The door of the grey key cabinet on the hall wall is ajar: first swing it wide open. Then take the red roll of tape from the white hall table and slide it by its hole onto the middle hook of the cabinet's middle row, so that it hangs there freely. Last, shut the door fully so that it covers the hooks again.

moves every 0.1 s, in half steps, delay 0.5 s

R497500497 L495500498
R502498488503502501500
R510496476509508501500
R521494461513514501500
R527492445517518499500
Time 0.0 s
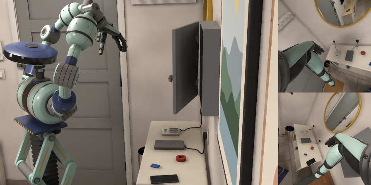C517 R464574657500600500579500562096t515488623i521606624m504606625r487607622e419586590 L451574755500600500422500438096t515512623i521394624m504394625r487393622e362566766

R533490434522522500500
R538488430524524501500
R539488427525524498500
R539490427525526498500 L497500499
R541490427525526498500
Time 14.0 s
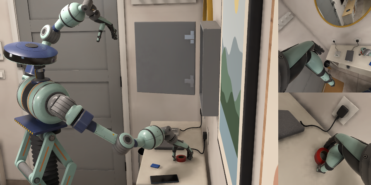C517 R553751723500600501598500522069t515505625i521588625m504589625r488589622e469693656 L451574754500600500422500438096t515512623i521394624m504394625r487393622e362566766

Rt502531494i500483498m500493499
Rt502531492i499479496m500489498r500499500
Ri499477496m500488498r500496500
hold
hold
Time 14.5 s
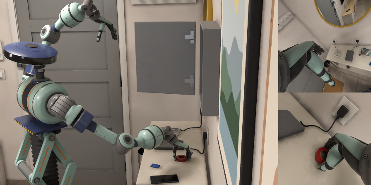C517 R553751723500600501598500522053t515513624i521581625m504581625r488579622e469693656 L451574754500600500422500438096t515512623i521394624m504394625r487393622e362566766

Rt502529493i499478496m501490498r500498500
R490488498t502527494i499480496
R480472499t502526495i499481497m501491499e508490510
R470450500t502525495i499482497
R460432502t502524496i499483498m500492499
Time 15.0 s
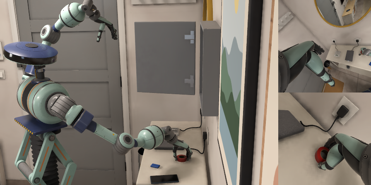C517 R553751723500600501598500522051t515515624i521581626m503580625r488575622e469693656 L451574755500600500422500438096t515512623i521394624m504394625r487393622e362566766

R462420492505502496500t502523496
R473416472513506490500t502522496i499484498m500493498
R490418450519512483500
R504422438524514479500t502523496
R511426428525514477500t502526495i499482497m501492499
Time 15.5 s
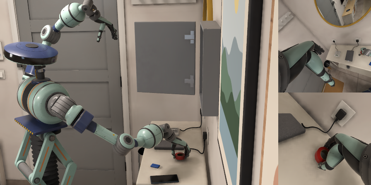C517 R549744723500600501598499522051t515514624i521581625m504580625r488574622e469693650 L451575755500600500422500438096t515512623i521394624m504394625r487393622e362566766

R510426424524514475500t502528495i499481497
R505426424522514474500t502528494e485484437
R505424422518512471500m501491498
R501422419517512469500
R499426418516514470500
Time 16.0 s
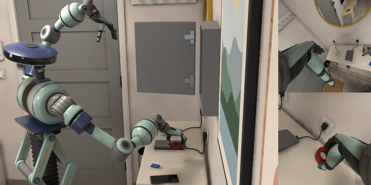C517 R546723713515598516598483512051t516514624i521581626m504580625r488573622e466692630 L451574754500600500422500438096t515512623i521394624m504394625r487393622e362566766

R497424419514514470500t501527495m500492498
R493424421511514469500
R489422422509514468500
R488420423507516469500t501526495i500482497
R487420426506516472500e481498480
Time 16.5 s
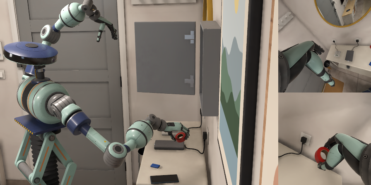C517 R549702694543585529590456495051t516514624i521581626m504580625r488573622e459686607 L451574755500600500422500438096t515512623i521394624m504394625r487393622e362566766

R485418426504514472500e483500485
R484414431501514471500e485504491
R483414433499516472500t502525495i499483497e493508499
R484412440499516472500e501504502
R483412444498514475500e505498502
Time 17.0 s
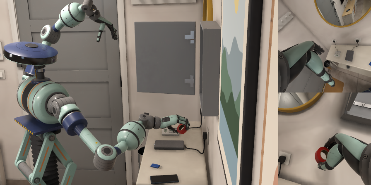C517 R548680674569567529572434480051t515514624i521581626m503580625r488573622e449681594 L451574754500600500422500438096t515512623i521394624m504394625r487393622e362566766

R482404447498514475500e512490504
R479404450496514476500e517484504
R480404452496514476500e522480502
R480400456495512476500e527472502
R481400460495512478500e531466502
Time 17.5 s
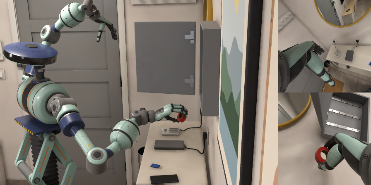C517 R545656657587546519550418473051t515514624i521580625m504580625r488573622e443683589 L451574754500600500422500438096t515512623i521394624m504394625r487393622e362566766

R482398462493512479500e536456503
R481398465493514479500e537452500
R482398466493512479500e537446500
R483396468494512481500e535440496
R484396472492512482500e535434496
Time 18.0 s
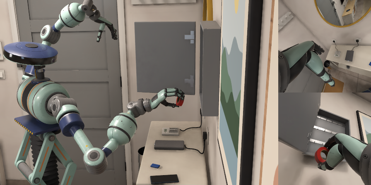C517 R541629644596527507527408472051t515514624i521580625m504580625r488573622e443680588 L451574754500600500422500438096t515512623i521394624m504394625r487393622e362566766

R502406473493510483500e536426498
R531426474495508487500e534420499
R548454480496506491500e530422500
R550478486e521434498
R539496490e518442501
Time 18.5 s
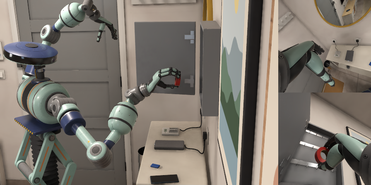C517 R538601636599508494507403476051t515514624i521580625m504580625r488573622e449671588 L451574754500600500422500438096t515512623i521394624m504394625r487393622e362566766

R523498493
R508500494
hold
hold
hold
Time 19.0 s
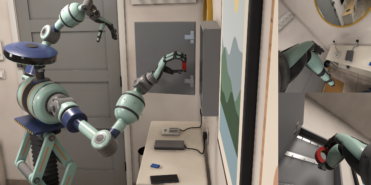C517 R548587630599499488497402480051t515514624i521580625m504580625r488573622e454659588 L451574755500600500422500438096t515512623i521394624m504394625r487393622e362566766

R497500499
R507500497
R525500492
R538500488
R548502485
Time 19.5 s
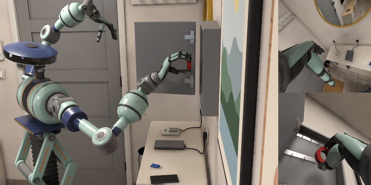C517 R550587630599499488497402480051t515514624i521580625m504580625r488573622e454658588 L451574754500600500422500438096t515512623i521394624m504394625r487393622e362566766

R548500485
R538500488
R530500490
R525500492
R520502492501500502500
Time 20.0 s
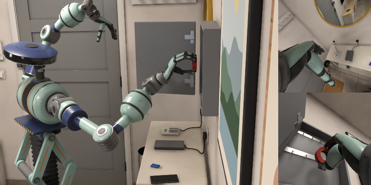C517 R559587628599499488497402480051t515513624i521580625m504580625r488573622e456652588 L451574754500600500422500438096t515512623i521394624m504394625r487393622e362566766

R514506492
R508508492
R500510494
hold
R493506494
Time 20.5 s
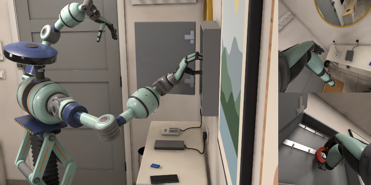C517 R569588627599499488496402480051t515514624i521580625m504580625r488573622e458642589 L451574754500600500422500438096t515512623i521394624m504394625r487393622e362566766

hold
hold
R494500496t502519497i499487498m501494499
Rt501506500i500496500m500498500
Rt500499500i500501500m500501500
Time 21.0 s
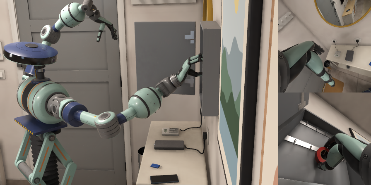C517 R571590626599499488497402479051t515514624i521580625m504580625r488573622e458641589 L451574755500600500422500438096t515512623i521394624m504394625r487393622e362566766

R493500494r500501500
Rt499500500i500501500m500501500r500502500
Rt500499500m500501500
Rt500497500i500502500m500503500r500504500
Rt500493500i500507500m500507500r500509500
Rt500492500i500510500m500509500r500514500
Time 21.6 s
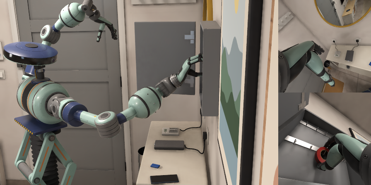C517 R571590626599499488497402479055t515512624i521583625m504581625r488574622e458640589 L451574754500600500422500438096t515512623i521394624m504394625r487393622e362566766

Rt500493500m500508500r500514500
Ri500503500m500504500
Ri500499500
R489498494r500501500
R472500496
R452500500
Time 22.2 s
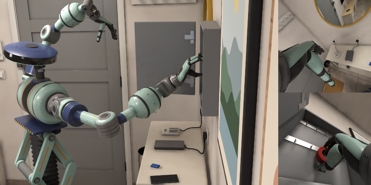C517 R571590626599499488497402479070t515504625i521591626m503589625r488586622e458640589 L451574754500600500422500438096t515512623i521394624m504394625r487393622e362566766

R432500504
R420502505
R420522501503502501500e488544498
R431548496505506502500e484546498
R457578490508510503500e486542502
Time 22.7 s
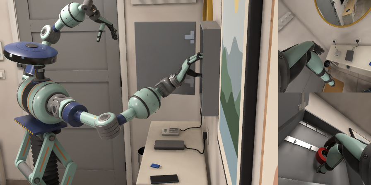C517 R568590627599499488497402480075t515502625i521591626m503592625r488592622e457647588 L451574755500600500422500438096t515512623i521394624m504394625r487393622e362566766

R481598484512512502500e489538505
R495608487514512503500e495532509
R500612494515512505500e501526513
R502610504517512504500e510520520
R503608512519510503500e519520529
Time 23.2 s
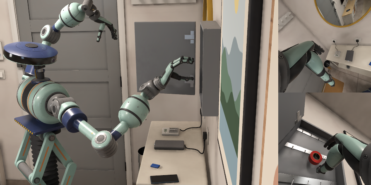C517 R550597627599501484497403477075t515502625i521591625m503592625r488592622e451668588 L451574754500600500422500438096t515512623i521394624m504394625r487393622e362566766

R504604526520508501500e530526542
R508600540522508500500e537538558
R512590556523506499500e545552583
R515576572524502496500e545562605
R512564586526500494500e543564621
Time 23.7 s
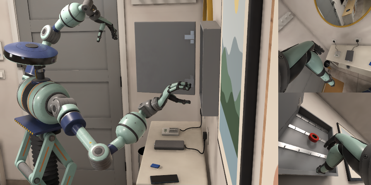C517 R550627625596506473496407465075t515502625i521591626m503592625r488592622e447680591 L451574754500600500422500438096t515512623i521394624m504394625r487393622e362566766

R509550596526498489500
R506534604525498487500
R503520607524498486500
R499504608525498483500
R493490609527498480500e531500639
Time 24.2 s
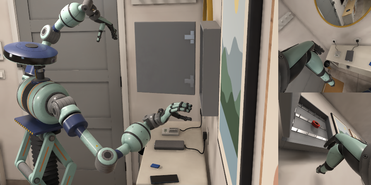C517 R553651640595510470492416446075t515502625i521591626m503592625r488592622e455693610 L451574754500600500422500438096t515512623i521394624m504394625r487393622e362566766

R484474604526500479500
R478462598525502477500
R468452589525504477500
R458442582525506477500
R450434568526510479500
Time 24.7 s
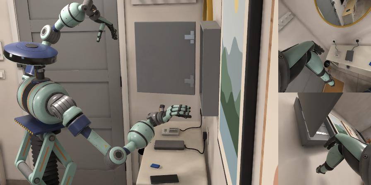C517 R555657669596503473482433428075t515502625i521591626m503592625r488592622e462701643 L451574754500600500422500438096t515512623i521394624m504394625r487393622e362566766

R442426559526510479500e498452616
R436420544524512479500e493452604
R432420530523514482500
R433426515521512483500
R437434504518512486500
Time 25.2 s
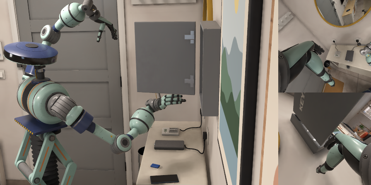C517 R547645695594489468466457416075t515502625i521591626m503592625r488592622e465694672 L451574755500600500422500438096t515512623i521394624m504394625r487393622e362566766

R450448499513510490500
R462460498510508494500
R473474498507504495500
R481482497506502498500
R490490496502502499500
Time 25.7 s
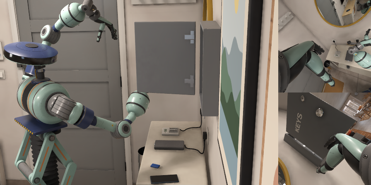C517 R530624704587482455452483414075t515502625i521591626m503592625r488592622e465684690 L451574755500600500422500438096t515512623i521394624m504394625r487393622e362566766

hold
hold
hold
R492500480
R487500458
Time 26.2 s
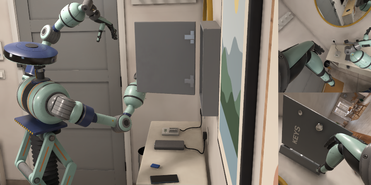C517 R523616704584482449447492416075t515502625i521591626m503592625r488592622e465680694 L451574755500600500422500438096t515512623i521394624m504394625r487393622e362566766

R484500440502500499500
R481498428502498499500
R480498415502492504500e494534466
R482498404504488509500m501501500e486540471
R487496400505486511500e487536473
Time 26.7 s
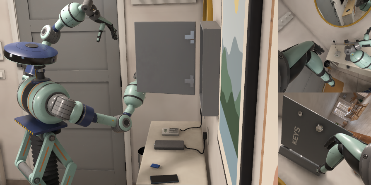C517 R522617701584481449446491416075t515502625i521591626m503592625r488592622e465683691 L451574755500600500422500438096t515512623i521394624m504394625r487393622e362566766

R494496401505486511500e487530479
R506496400505486511500e489522483
R516498403505486511500
R527496404505486511500
R536496409503484512500
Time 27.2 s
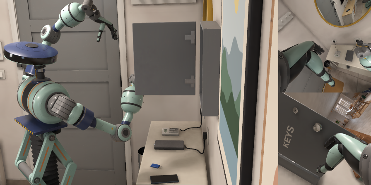C517 R518617680588487454453491412074t515502625i521591626m504591625r488592622e464693680 L451574755500600500422500438096t515512623i521394624m504394625r487393622e362566766

R547496414503484512500m499501500e518492460
R555496419502484514500e523486460
R565496428502482514500e524480464
R574496437502482514500e525476470
R576496447502484514500e524470479
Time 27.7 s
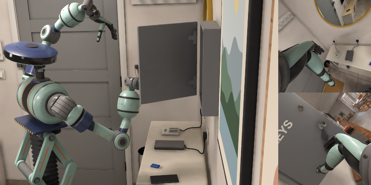C517 R523617655594498467467490406074t515502625i521591626m505591625r488592622e464696671 L451574755500600500422500438096t515512623i521394624m504394625r487393622e362566766

R574498459501484513500e523468482
R564498471500486511500
R549498482499490509500
R531498491500492506500
R517498495
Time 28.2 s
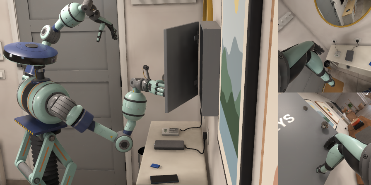C517 R541616637598511483484489402074t515502625i521591626m504592625r488592622e470691661 L451574754500600500422500438096t515512623i521394624m504394625r487393622e362566766

R507498497
hold
R501500497500498500500
Ri501501500
hold
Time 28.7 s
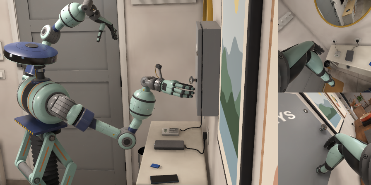C517 R555617631598519493495488401075t515502625i521591626m504592625r488592622e474686658 L451574754500600500422500438096t515512623i521394624m504394625r487393622e362566766

R499500498
R487500499i501502500
R468500502
R446498505i500501500
R429498506i500499500e489516511
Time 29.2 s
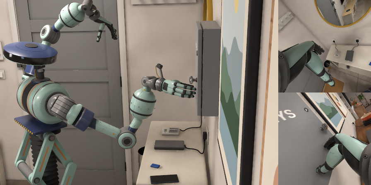C517 R555616631598519493495488401074t515502625i521591625m504592625r488592622e474686658 L450574755500600500422500438096t515512623i521394624m504394625r487393622e362566766

R424498505e489516509
R431498507e489514511
R445498503
R458500502
R470500501
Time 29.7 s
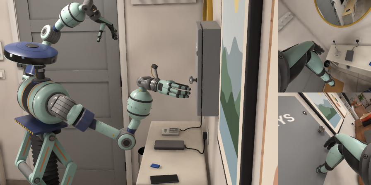C517 R545616633598519494496488401075t515502625i521592625m504592625r488592622e472689658 L451574755500600500422500438096t515512623i521394624m504394625r487393622e362566766

R480498499
R488498498
hold
hold
R498498496
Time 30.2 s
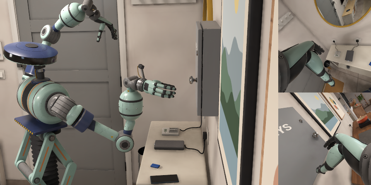C517 R532617635598519494496488401075t515502625i521591625m504592625r488592622e470691660 L451574754500600500422500438096t515512623i521394624m504394625r487393622e362566766

hold
hold
hold
hold
hold
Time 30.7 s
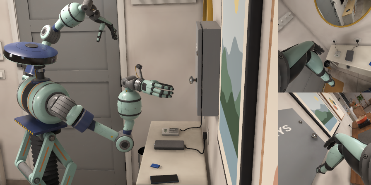C517 R531616635598519494496488401075t515502625i521591625m504592625r488592622e470691660 L451574754500600500422500438096t515512623i521394624m504394625r487393622e362566766

R498498496
hold
hold
hold
hold
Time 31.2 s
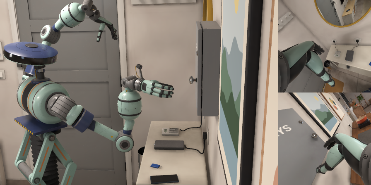C517 R531616635598519494496488401075t515502625i521591625m504592625r488592622e470691660 L451574754500600500422500438096t515512623i521394624m504394625r487393622e362566766

hold
R497498497
done
